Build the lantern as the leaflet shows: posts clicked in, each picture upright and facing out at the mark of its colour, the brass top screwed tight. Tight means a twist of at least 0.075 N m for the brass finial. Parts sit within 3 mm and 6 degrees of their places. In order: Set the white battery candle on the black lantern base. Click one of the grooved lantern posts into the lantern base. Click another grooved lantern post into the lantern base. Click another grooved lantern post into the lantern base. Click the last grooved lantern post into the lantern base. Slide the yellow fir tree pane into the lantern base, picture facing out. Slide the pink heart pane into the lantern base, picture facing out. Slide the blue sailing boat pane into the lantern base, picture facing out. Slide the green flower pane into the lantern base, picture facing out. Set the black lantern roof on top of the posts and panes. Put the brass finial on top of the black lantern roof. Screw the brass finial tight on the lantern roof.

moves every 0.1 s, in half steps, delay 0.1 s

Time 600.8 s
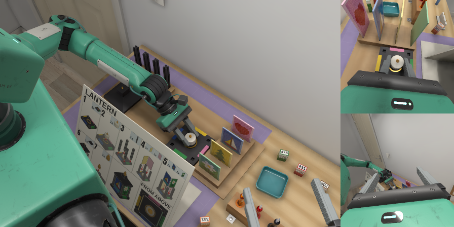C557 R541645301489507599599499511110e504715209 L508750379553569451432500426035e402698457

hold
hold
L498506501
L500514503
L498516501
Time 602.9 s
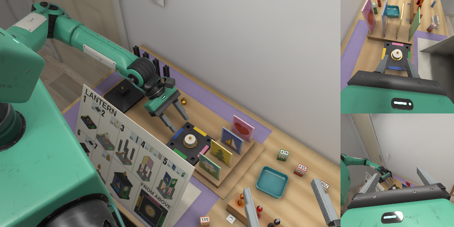C557 R541645301489507599599499511110e504715209 L497739390553569452432500426049e391688463

L421480574
L418486573
L417492572499502498496
L419496575
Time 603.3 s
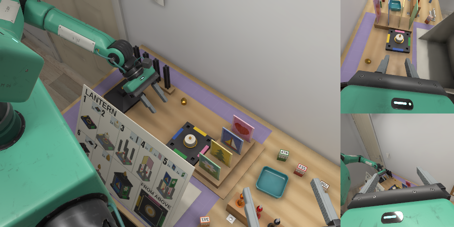C557 R541645301489507599599499511110e504715209 L480735406554569451432500426042e370673466

L422502578500500500497
L427502581
L433504585
L438502588
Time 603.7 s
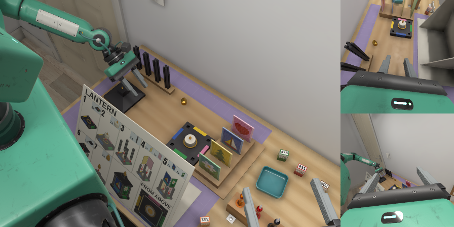C557 R541645301489507599599499511110e504715209 L464735423554569451433500426039e352660462

L441504591500502500496
L446504594
L450504596
L458506600500500500500
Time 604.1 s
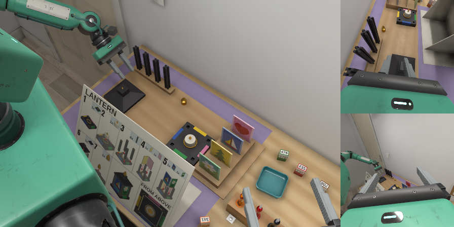C557 R541645301489507599599499511110e504715209 L452737444554568451432500427035e344651459

L469510601
L494518596
L517524590500500500500
L531524565
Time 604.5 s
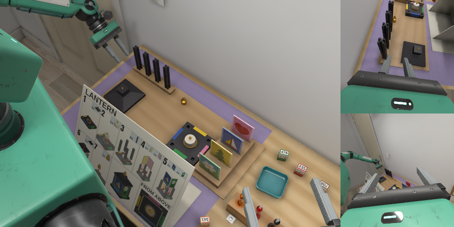C557 R541645301489507599599499511110e504714209 L448740465554568450432500427035e345652460

L533520540e543534517
L521510516500498500500
hold
hold
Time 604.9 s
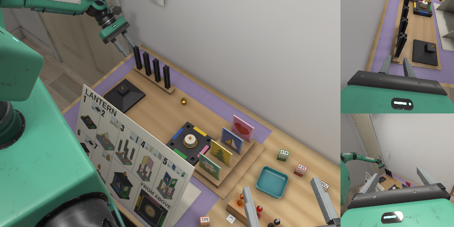C557 R541645301489507599599499511110e504714209 L453743473554568450432500426035e353659463

hold
hold
L500498497
L506502492
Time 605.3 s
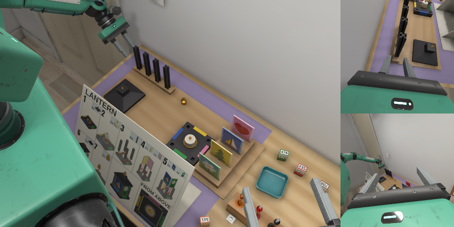C557 R541645301489507599599499511110e504715209 L453743473554568450433500426035e352659462

L514508483500502500500
L524514472
L533518467
L533518467
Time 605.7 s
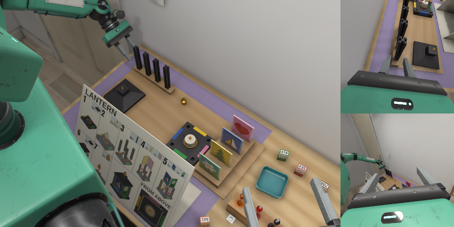C557 R541645301489507599599499511110e504714209 L457746469554568450432500427035e354661463

L527512473
L517506480
L508500491
hold
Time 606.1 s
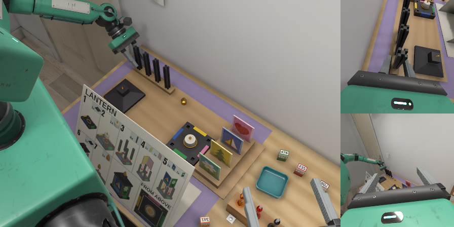C557 R541645301489507599599499511110e504714209 L462749464553568450432500427035e357664464

hold
L499498498500500500465
hold
hold
hold
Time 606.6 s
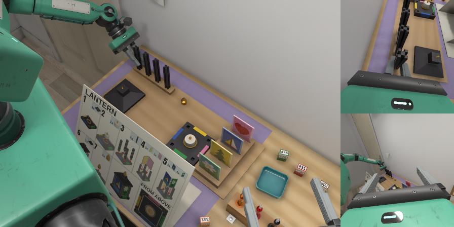C557 R541645301489507599599499511110e504715209 L463749464553568450432499427016e358664464

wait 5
L500498497
hold
hold
L499498498
L499494498
L499478498
L496460495
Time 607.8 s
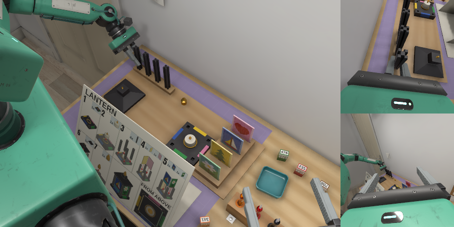C557 R541645301489507599599499511110e504715209 L463748464553568450432499427015e358664464

L485442482
L476434462
L484438438
L502448418500500500500
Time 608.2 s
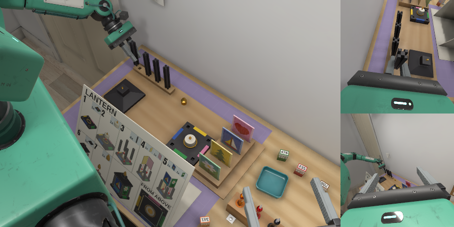C557 R541645301489507599599499511110e504715209 L460738460554568450432500427015e352657462

L522460411
L539472410
L551480411
L556484414499498498500
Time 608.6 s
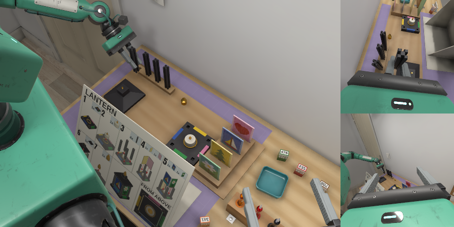C557 R541645301489507599599499511110e504714209 L464729442553568450432500427015e350655462

L559488417
L560490416e559534518
L564492418e571534519
L567494421500498500500
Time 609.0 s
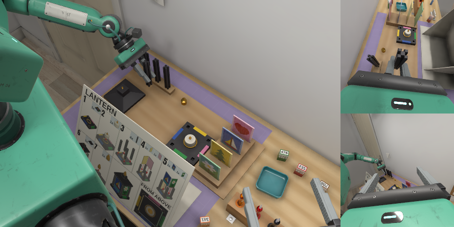C557 R541645301489507599599499511110e504714209 L477727424554568450433500426015e359662465

L567498424
L567500424
L571500426
L572502427500498500500
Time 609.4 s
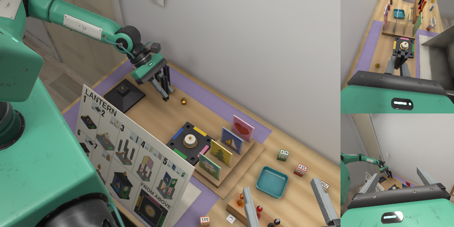C557 R541645301489507599599499511110e503714209 L492726408554568451433500426015e377671468

L573506431
L573510431e601542486
L572516430e600542479
L565524431500498500500e591546471
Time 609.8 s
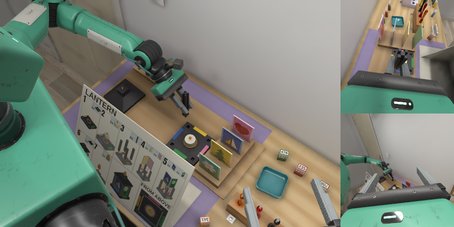C557 R541645301489507599599499511110e504714209 L508728392555568451434500425015e398681466

L546540433e570550465
L527552439e547552466
L503550456e518542475
L486540477e496528485
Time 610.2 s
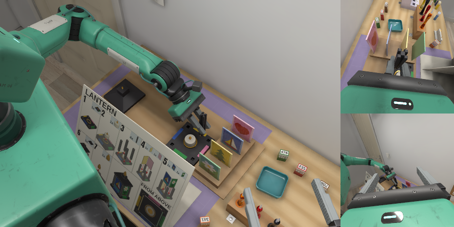C557 R541645301489507599599499511110e504715209 L519736378555568452434499425015e414691459

L485522492e492514494
Le497504500
hold
hold
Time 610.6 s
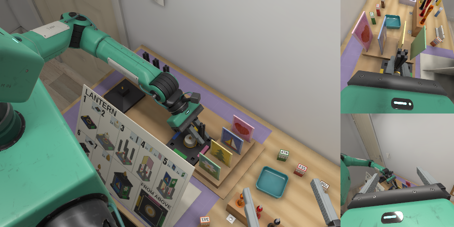C557 R541645301489507599599499511110e504715209 L517742375555568452434500425015e413695457

hold
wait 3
L497500503
hold
hold
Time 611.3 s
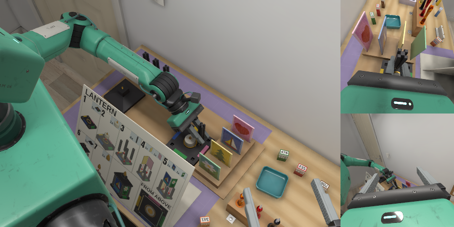C557 R541645301489507599599499511110e504715209 L517742375555568452434500425015e413695457

hold
L510500509
L525502518
L533502524
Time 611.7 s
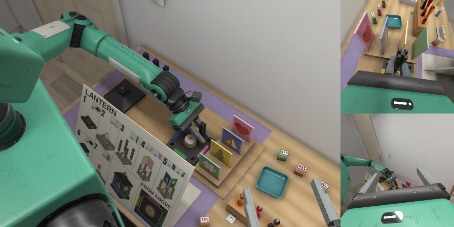C557 R541645301489507599599499511110e504715209 L519743376555568452434499425015e414695457

L531502521
L516506513
L504510505
L498512501
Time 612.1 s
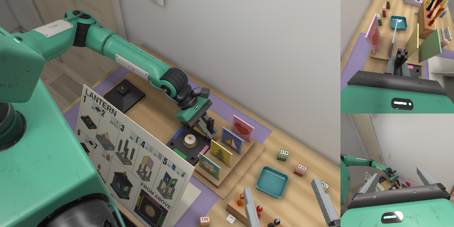C557 R541645301489507599599499511110e504715209 L525744380555568452434499425015e417694457

L497512500
L499516498
L500520497
L500520497e506504495
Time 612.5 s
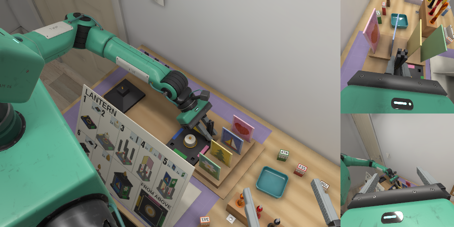C557 R541645301489507599599499511110e504715209 L525747380555568452434500425015e417695456

L500526497e505508493
L500528497e505510493
Le503510495
L500518500
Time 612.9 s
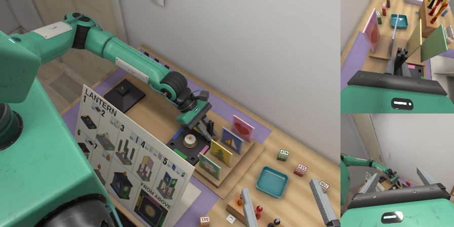C557 R540645301489507599599499511110e503715209 L525747380556567451434500425015e417695456

L497508500
L496498501
L496490501
L496488501
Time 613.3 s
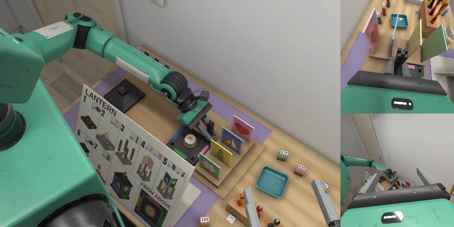C557 R541645301489507599599499511110e504715209 L525747380555568451434500425015e417695456

hold
hold
hold
L497502500
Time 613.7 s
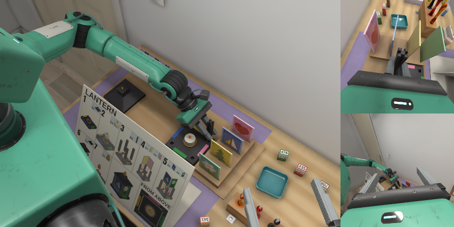C557 R541645301489507599599499511110e504715209 L525746380555568452434500425015e417694456

L497506500500500500517
L497504500
hold
L497500503
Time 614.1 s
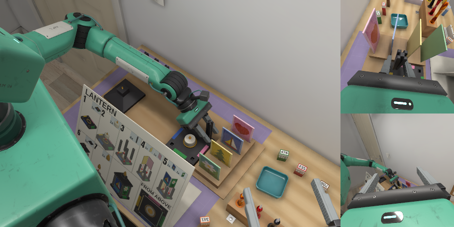C557 R541645301489507599599499511110e504715209 L525747380555568452434500425032e417695456

L495500504
L485492513
L468484524
L451476538
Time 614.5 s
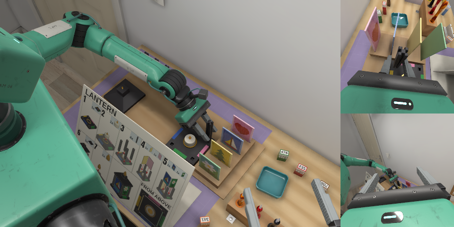C557 R541645301489507599599499511110e504715209 L523746382555568452434500425032e416694457

L437474550e436460532
L425478554e422456531
L417486553e412456526
L413492554e407456520
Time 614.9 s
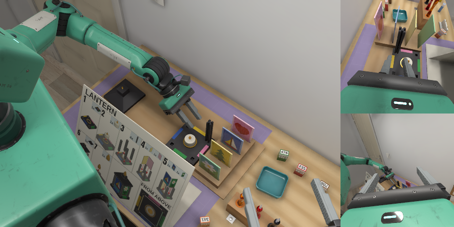C557 R541645301489507599599499511110e504715209 L509742392555568452434500424032e402687463

L412494557e406452516
L415492558
L415490558500502500500
L415492560
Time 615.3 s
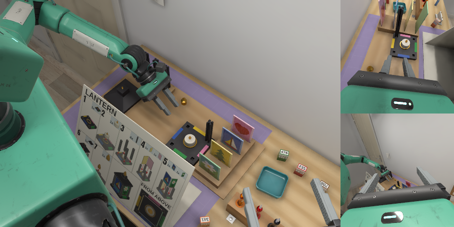C557 R541645301489507599599499511110e503715209 L490740405555568452434500425032e381676467

L418492563500504500500
L419490565
L423490567
L430492572500502500500
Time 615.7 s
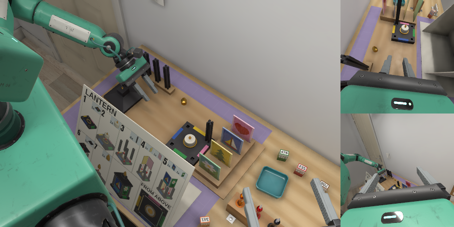C557 R541645301489507599599499511110e503714209 L473738419554568451433500426032e362665465

L433494576
L443496584
L451502591
L466508593
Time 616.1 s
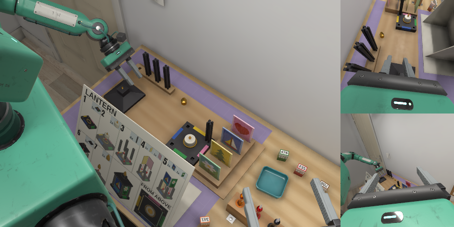C557 R541645301489507599599499511110e504714209 L460737436554568450433500426032e349656461

L481514596
L503518594
L519522586
L530520561
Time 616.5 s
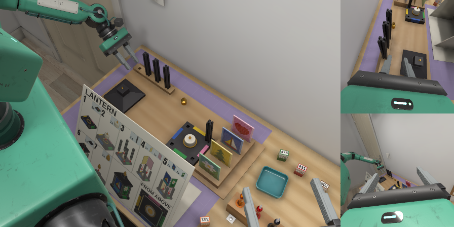C557 R541645301489507599599499511110e504714209 L457741457554568450432500426032e349656461

L533514533e537524513
L520506512
L507500502
hold
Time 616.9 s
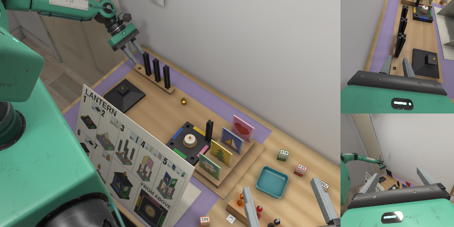C557 R541645301489507599599499511110e504715209 L463744464554568450432500426032e356661464

hold
hold
hold
L500498497
hold
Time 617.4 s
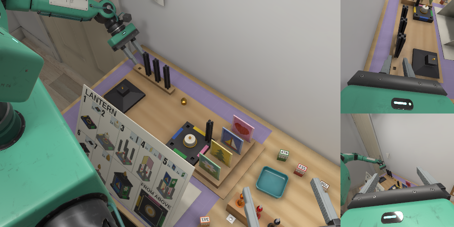C557 R541645301489507599599499511110e504715209 L463744464554568450432500426032e356661464

L500498497
hold
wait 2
L509504490
L519512479
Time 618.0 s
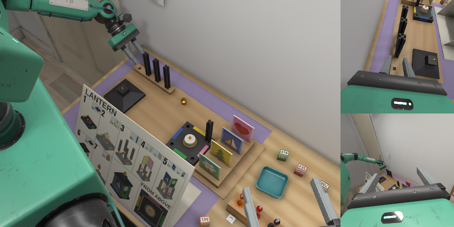C557 R541645301489507599599499511110e504715209 L463744464554568450432500426032e356661464

L528516471
L533516470
L529512473
L520508478
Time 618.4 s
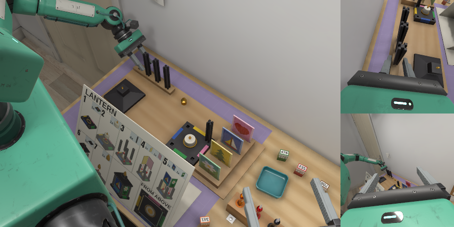C557 R541645301489507599599499511110e504715209 L470748458554568450432500426032e360665465

L510504487
hold
hold
L499498498500500500468
hold
